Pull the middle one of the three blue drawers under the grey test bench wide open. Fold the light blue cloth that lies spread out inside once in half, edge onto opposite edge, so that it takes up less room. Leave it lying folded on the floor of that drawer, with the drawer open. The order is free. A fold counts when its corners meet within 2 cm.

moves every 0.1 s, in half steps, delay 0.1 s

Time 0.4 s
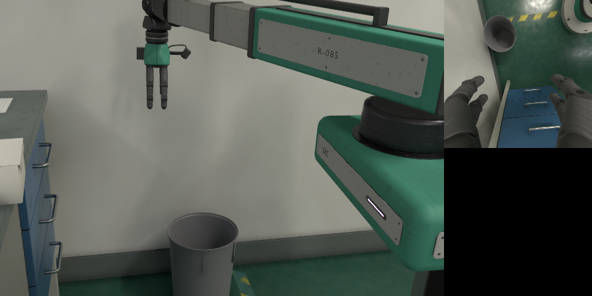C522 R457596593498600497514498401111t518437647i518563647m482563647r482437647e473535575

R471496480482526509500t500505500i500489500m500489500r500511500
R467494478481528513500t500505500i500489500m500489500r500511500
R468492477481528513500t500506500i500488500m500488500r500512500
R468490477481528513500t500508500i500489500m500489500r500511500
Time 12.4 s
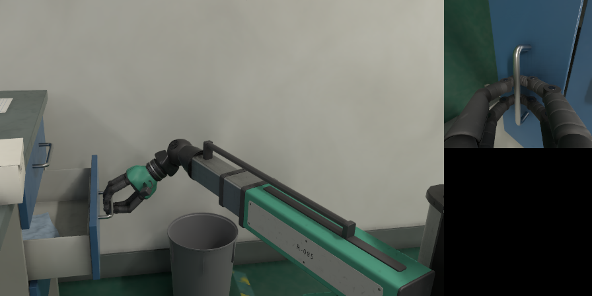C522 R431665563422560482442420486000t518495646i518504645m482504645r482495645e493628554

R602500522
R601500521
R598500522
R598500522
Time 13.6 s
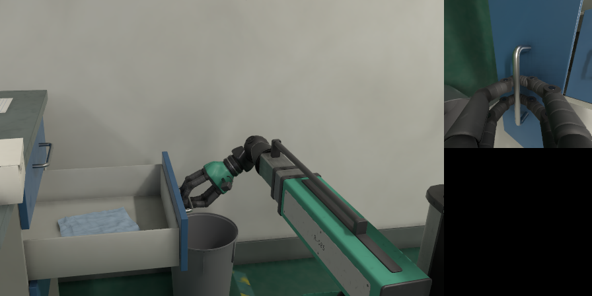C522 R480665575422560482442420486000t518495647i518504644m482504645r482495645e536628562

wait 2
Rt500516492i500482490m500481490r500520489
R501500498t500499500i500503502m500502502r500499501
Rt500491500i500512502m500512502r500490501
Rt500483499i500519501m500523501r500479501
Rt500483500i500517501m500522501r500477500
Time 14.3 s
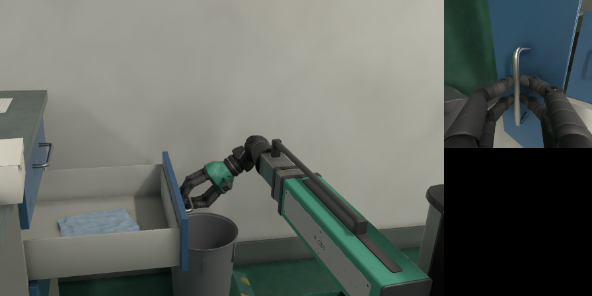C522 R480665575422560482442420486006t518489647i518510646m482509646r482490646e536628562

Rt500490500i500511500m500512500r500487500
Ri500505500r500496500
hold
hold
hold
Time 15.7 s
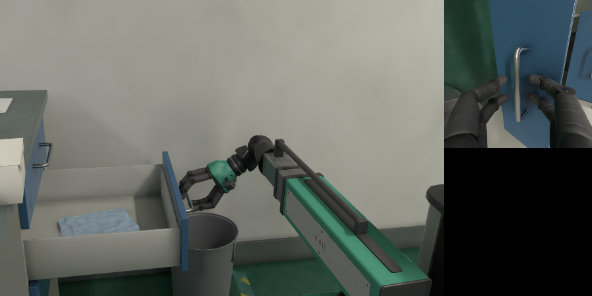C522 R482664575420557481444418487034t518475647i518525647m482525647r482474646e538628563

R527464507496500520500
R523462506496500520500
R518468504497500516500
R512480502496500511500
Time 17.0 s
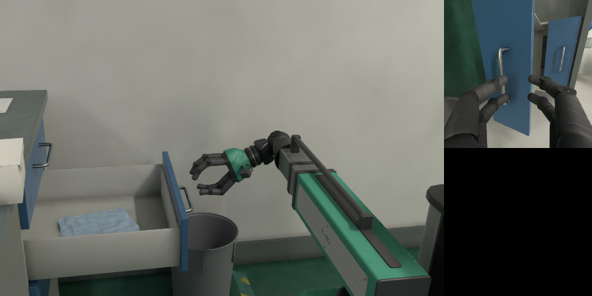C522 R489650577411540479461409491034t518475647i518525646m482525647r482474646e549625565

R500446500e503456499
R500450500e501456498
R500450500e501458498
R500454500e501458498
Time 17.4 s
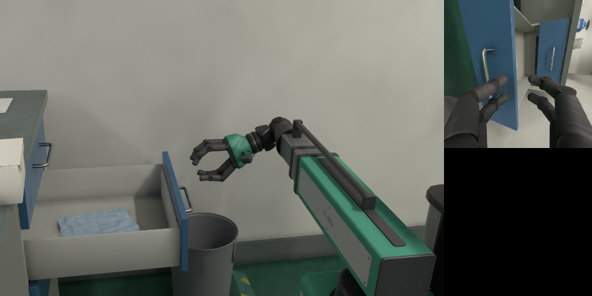C522 R489639577410539479462408491034t518475647i518525646m482525647r482474646e549615565

R500464500e499456497
R500480500e499474497
hold
hold
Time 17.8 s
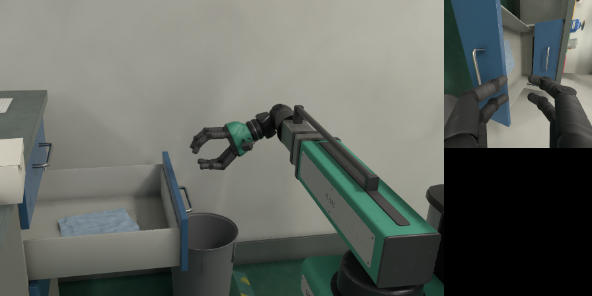C522 R489631577411541479460409491034t518475647i518525646m482525647r482474646e549606565

R482500496t500494500i500505500m500506500r500495500
R463500492t500492500i500508500m500508500r500493500
R440500484
R424500481r500496500
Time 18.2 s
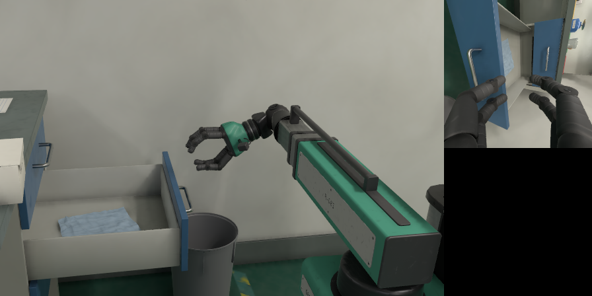C522 R485631576411540479461409491043t518470647i518529647m482529647r482471646e545607564

R410504478503500499500
R404508478504500495500
R405518477503498491500
R406526477505496485500
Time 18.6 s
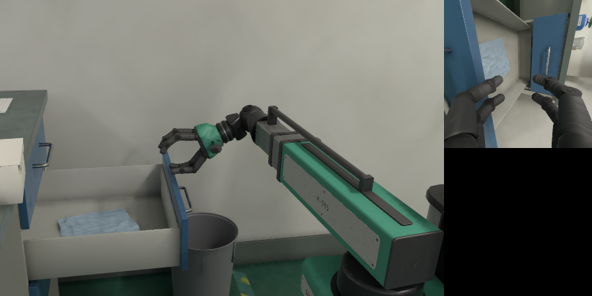C522 R466633571412542479459409490050t518467647i518533646m482533647r482467646e529607561

R414540480509496480500
R424550481511494474500
R440554484512494470500
R454552487513494468500
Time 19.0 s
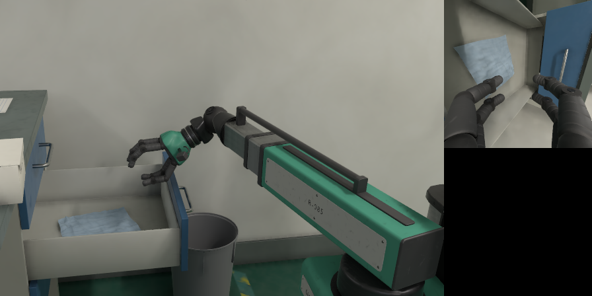C522 R447641567420556479446417483050t518467647i518533646m482533647r482467646e508607558

R463550490513492468500
R467548491511492466500
R469544492511494466500
R469542492513494468500
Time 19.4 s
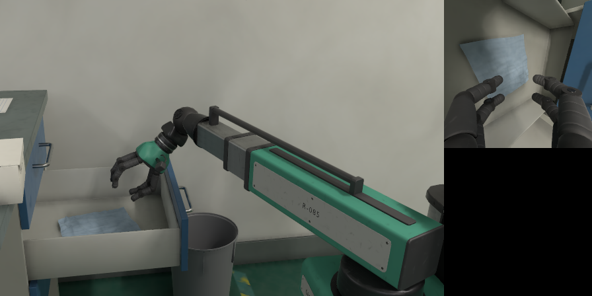C522 R439653564437576481429435473050t518467647i518533646m482533647r482467646e492607555

R467538491513492468500
R467534491513492468500
R468530489513494468500
R468526489511494468500
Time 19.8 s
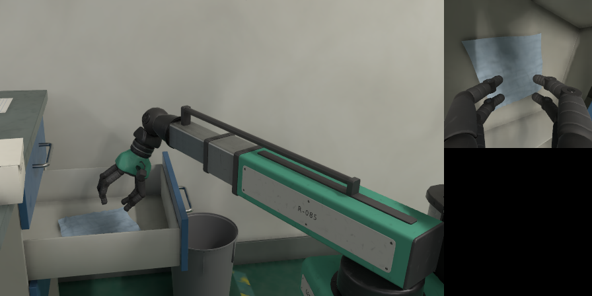C522 R432662562459590487418457463050t518467647i518533646m482533647r482467646e474606552

R467522491511492468500
R467516491513492468500
R470512490512494470500
R472506490511494472500
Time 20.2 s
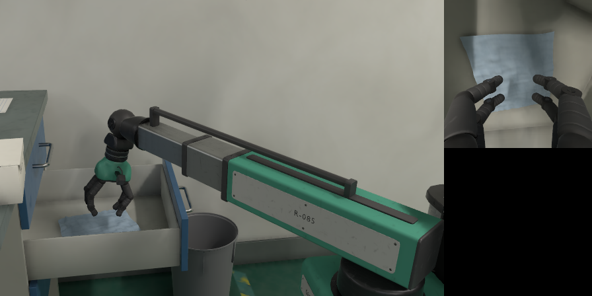C522 R426667560482598494412481456050t518467647i518533646m482533647r482467646e455607548

R477504494508496477500
R484502497505498485500
R492500497503498492500
hold
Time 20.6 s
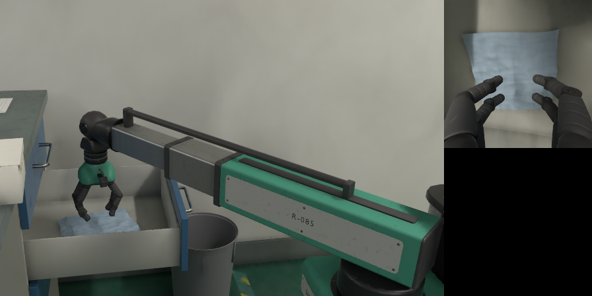C522 R421668559499600500412499452050t518467647i518533646m482533647r482467646e441607544

hold
hold
R503500503
R504500506
R503500503
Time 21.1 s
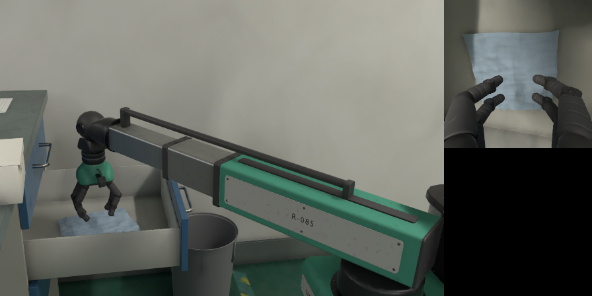C522 R421668559500600500412500452050t518467647i518533646m482533647r482467646e441606544

hold
hold
R500506500
R500518500e502518501
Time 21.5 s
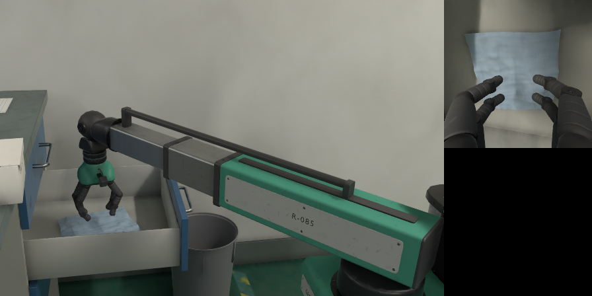C522 R422668560500600500412500452050t518467647i518533646m482533647r482467646e441606544

R500534500e502532501
R500546500e500542500
R500550500e500544500
R500544500e500544500
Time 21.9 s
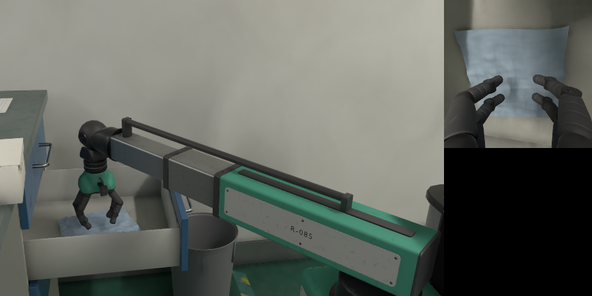C522 R422676560500600500412500452050t518467647i518533646m482533647r482467646e441613544

R500530500e500530500
hold
hold
Rt500503500i500498500m500498500r500502500
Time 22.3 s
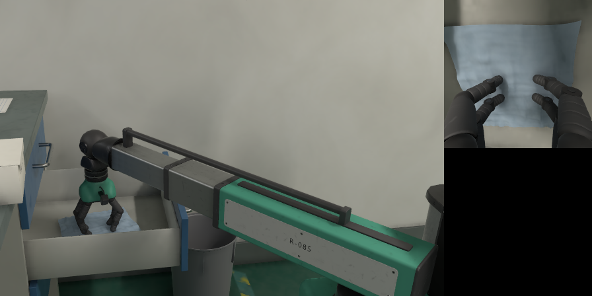C522 R422681560500600500412500452050t518467647i518533646m482533646r482467646e441619544

Rt500505500i500495500m500495500r500505500
Rt500505500
Rt500505500i500495500m500495500r500504500
Rt500505500i500495500m500495500r500504500
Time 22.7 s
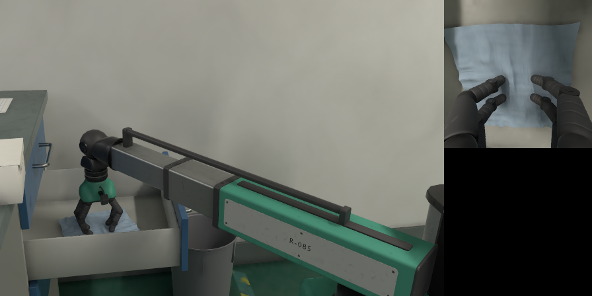C522 R422681560500600500412500452041t518472647i518529646m482529646r482471646e441619544

Rt500505500m500495500r500504500
Rt500505500i500496500m500495500r500504500
Rt500505500i500496500m500496500r500504500
Rt500505500i500496500m500496500r500504500
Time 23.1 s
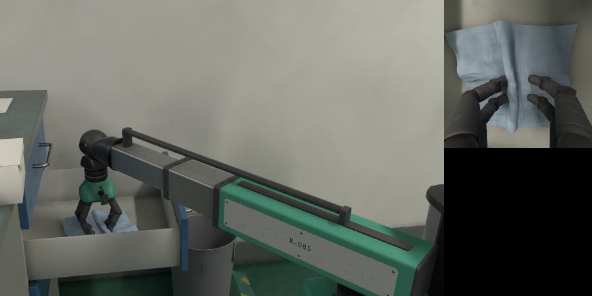C522 R422681560500600500412500452030t518479647i518524646m482523646r482475646e441619544

Rt500505500i500496500m500496500r500504500
Rt500505500i500496500m500496500r500504500
Rt500505500i500496500m500496500r500504500
Rt500505500i500496500m500496500r500504500
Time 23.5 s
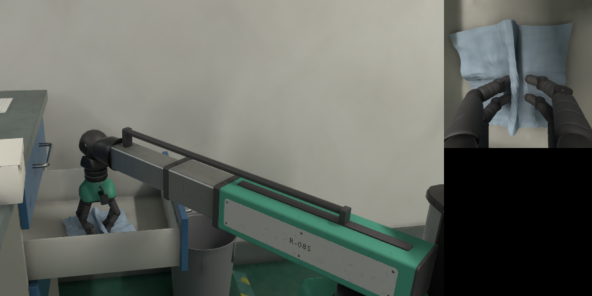C522 R422681560500600500412500452019t518485647i518519646m482519646r482480646e441619544

Rt500505500i500496500m500496500r500504500
Rt500505500i500496500m500496500r500504500
Rt500505500i500496500m500496500r500504500
Rt500504500i500496500m500496500r500504500
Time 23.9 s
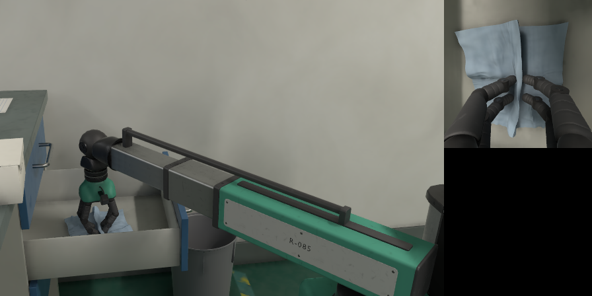C522 R422681560500600500412500452007t518492646i518515646m482514646r482485646e441619544

Rt500505500i500496500m500496500r500504500
Rt500505500i500496500m500496500r500504500
Rt500505500i500495500m500496500r500504500
Ri500495500m500496500r500504500
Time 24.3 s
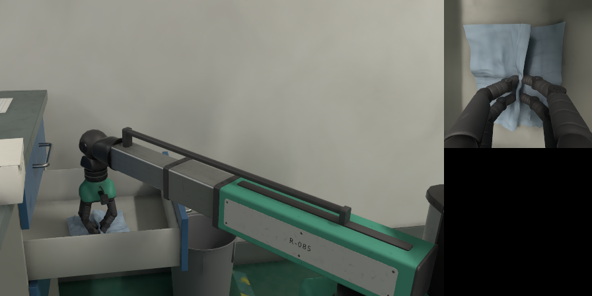C522 R422681560500600500412500452000t518497647i518512647m482509646r482489646e441619544

Rt500500499i500499499m500496500r500504500
Rt500500499i500499499m500496500r500504500
Rm500495500r500505500
Rm500499500r500501500
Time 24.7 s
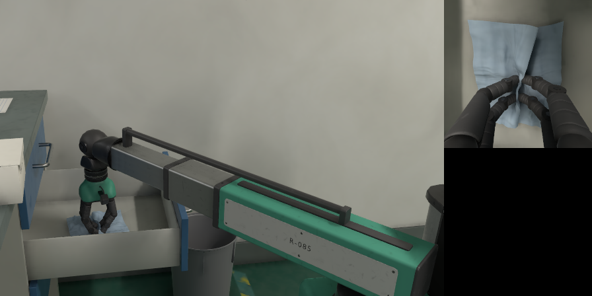C522 R422681560500600500412500452000t518496647i518513647m482507647r482492647e441619544

Rt500510495i500485494m500485493r500515493
Rt500521487i500470483m500470481r500530481
Rt500530479i500458471m500459468r500542468
Rr500541469
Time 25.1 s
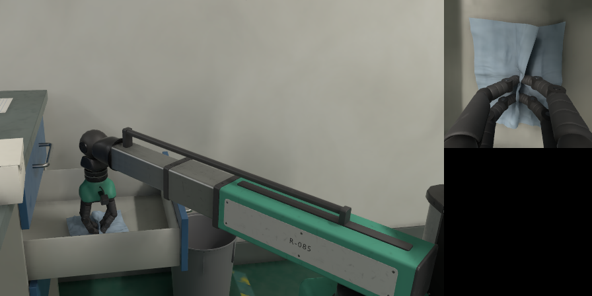C522 R422681560500600500412500452000t518497646i518512646m482506646r482492646e441619544

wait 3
R500498500
R500486500e500486500
R500468500e500468500
R500454500e500458500
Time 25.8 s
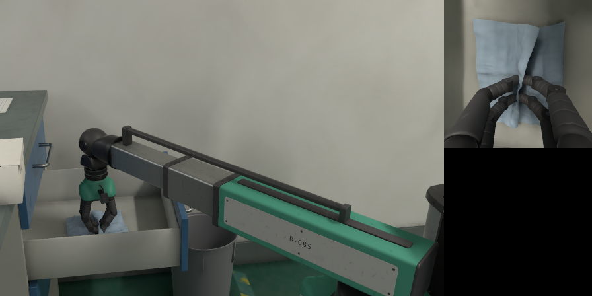C522 R422679560500600500412500452000t518497646i518512646m482506646r482492646e441618544

R500452500e500456500
R500456500e500456500
R500468500e500468500
hold
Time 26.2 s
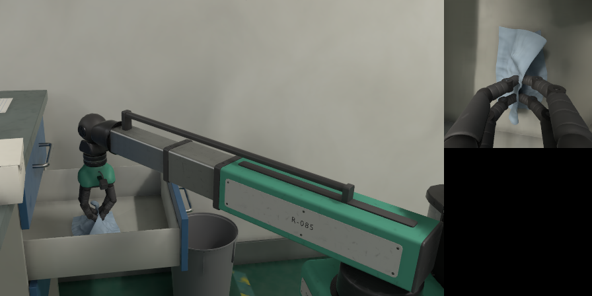C522 R422669560500600500412500452000t518497646i518512646m482506646r482492646e441608544

hold
hold
hold
hold
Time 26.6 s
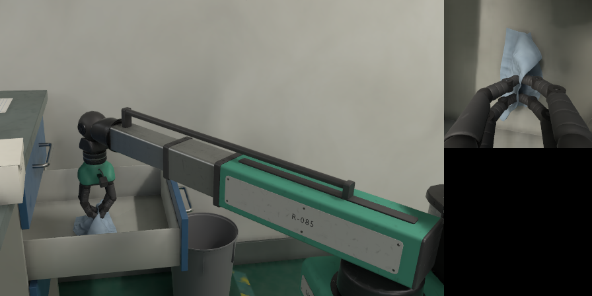C522 R422668560500600500412500452000t518497646i518512646m482506646r482492646e441607544

hold
hold
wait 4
R498500499496500507500
R494498498493500515500
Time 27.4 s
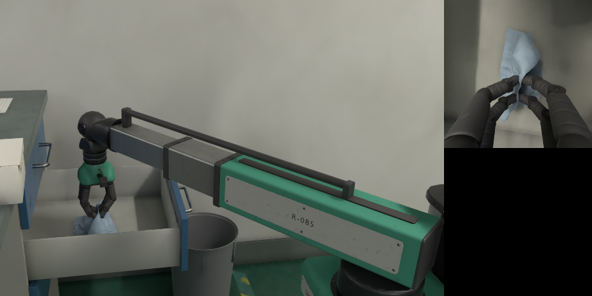C522 R422668560500600500412500452000t518497646i518512646m482506646r482492646e441607544

R484496492489500520500
R471492486485500525500
R458488480485500527500
R453486478487500527500
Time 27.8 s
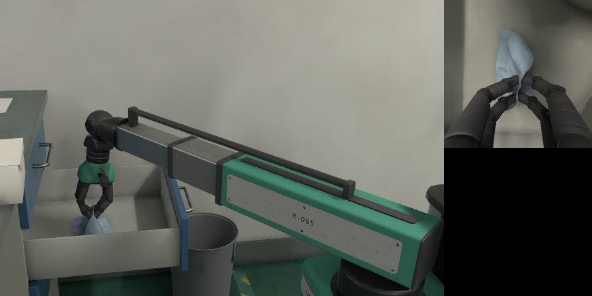C522 R418667558486599492414484452000t518497646i518512646m482506646r482492646e445607547

R462486481489500521500
R477490488491500516500
R489494494495500509500
hold
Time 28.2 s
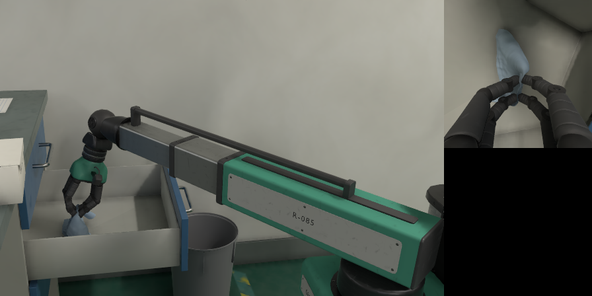C522 R409665554470594483418466455000t518497646i518512646m482506646r482492646e446607548

R500498500
hold
hold
hold
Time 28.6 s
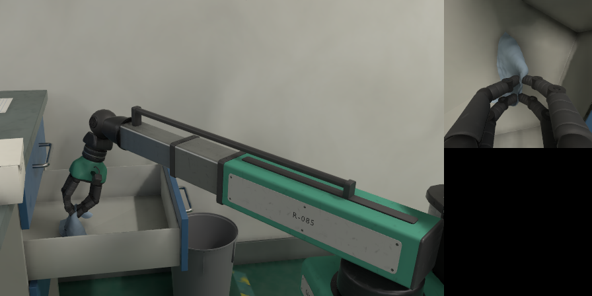C522 R409664553469594483418465455000t518497646i518512646m482506646r482492646e447607548

hold
hold
hold
R516500508500494500500
R533500515500488500500
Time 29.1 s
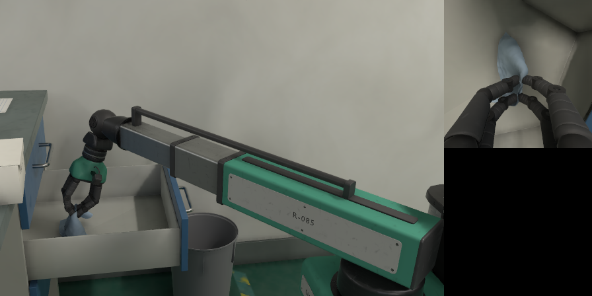C522 R409664554469594483418465454000t518497646i518512646m482506646r482492646e447607548

R550504521504484495500
R560508522508482490500
R554512520512484483500
R543514516516486476500
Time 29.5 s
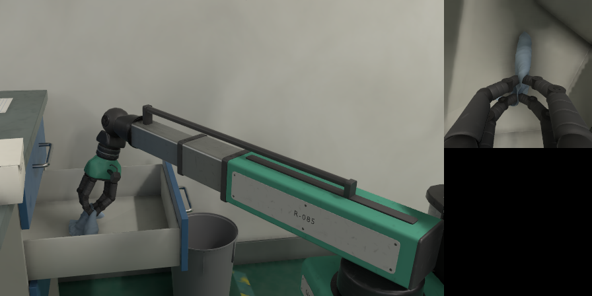C522 R420665558476596483423471444000t518497646i518512646m482506646r482492646e453607551

R532514513520488473500t500529480
R526510511521490475500
R519504506517494480500
R513502504513496485500
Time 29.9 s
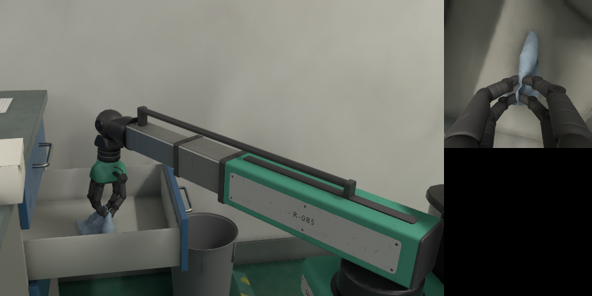C522 R428668561495600496425493435000t518497646i518512646m482506646r482492646e450607548

hold
hold
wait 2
R500502500
R500512500e498512499
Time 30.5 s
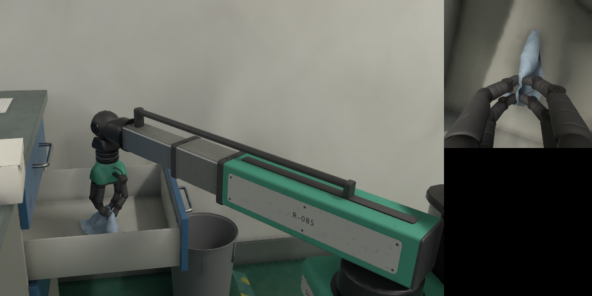C522 R429668562500600500425500434000t518497646i518512646m482506646r482492646e448607545

R500528500e498528499
R500540500e498540499
R500540500e498540499
R500528500e498528499
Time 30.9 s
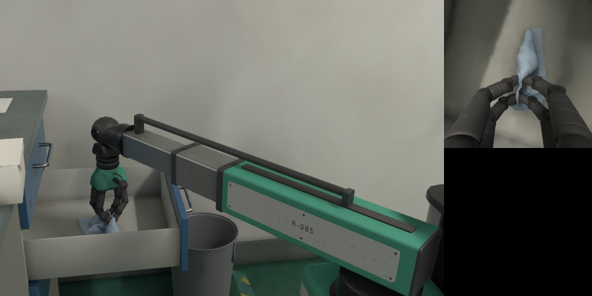C522 R429673562500600500425500434000t518497646i518512646m482506646r482492646e449612545

hold
hold
hold
hold
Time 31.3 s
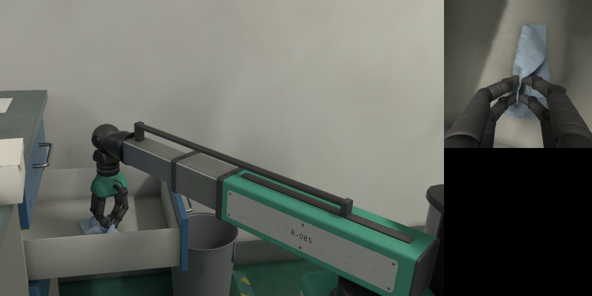C522 R429677562499600500425500434000t518497646i518512646m482506646r482492646e449616545

R517500506501502498500
R534500511501506498500
R543500516500508500500
R549500518500510500500
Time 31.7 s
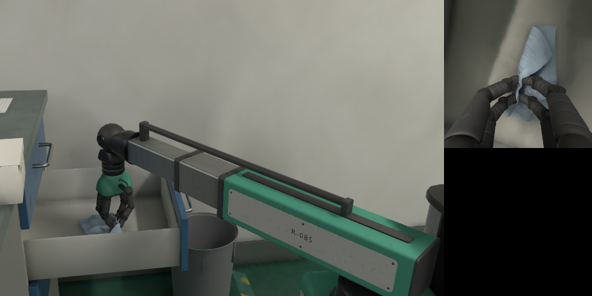C522 R434677563500600500423500436000t518497646i518512646m482506646r482492646e451615546

R551500519500510500500
R549500518500510500500
R545500517500510500500
R537500515500508500500
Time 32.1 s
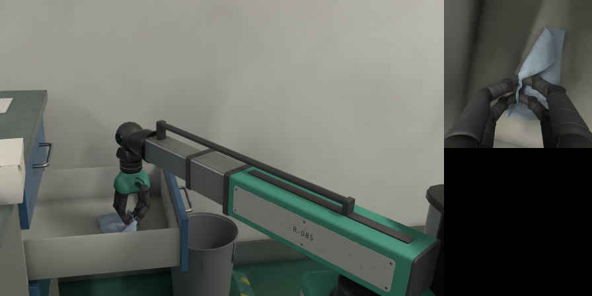C522 R445677567500600500419500442000t518497646i518512646m482506646r482492646e461615549

R522500510
R506500502
hold
hold
Rt500525483i500463475m500464474r500536474
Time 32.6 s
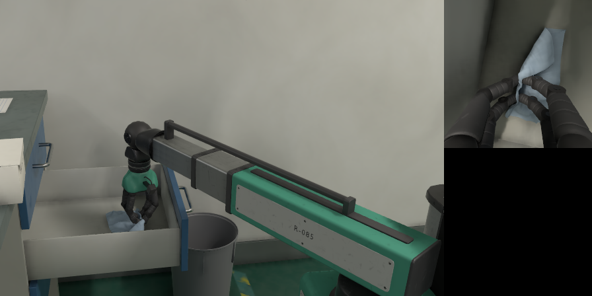C522 R449677569500600500417500444000t518497646i518512646m482506646r482492646e466615551

Rt500506493i500482489m500484489r500516489
Rt500483500i500507499m500511499r500490499
Rt500476501i500517501m500522501r500480501
Rt500475502i500522503m500525502r500477502
Rt500488501i500513502m500515502r500486502
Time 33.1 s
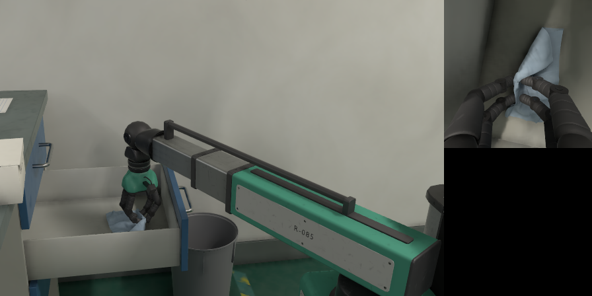C522 R449677569500600500417500444017t518483646i518516645m482514645r482485645e466615551

Rt500498500i500504500m500505500r500495500
hold
Rm500499500
hold
R502500501
